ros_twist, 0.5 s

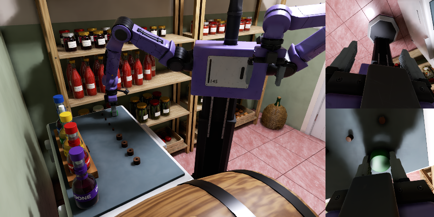R 45 -628 886, 0 0 -100, -89 -45 0, 42. L 321 102 1239, 0 0 -100, 0 -100 0, 94. Base. Camera 1124 -124 1522, -87 -16 -47, -18 98 0

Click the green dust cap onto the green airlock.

right_twist: {linear: {x: 0.019, y: -0.004, z: 0.067}, angular: {x: 0.00, y: 0.00, z: 0.01}}
right_gripper: {position: 0.020}
left_twist: {linear: {x: 0.000, y: 0.000, z: 0.000}, angular: {x: 0.00, y: 0.00, z: 0.00}}
left_gripper: {position: 0.094}
cmd_vel: {linear: {x: 0.000, y: 0.000}, angular: {z: 0.000}}
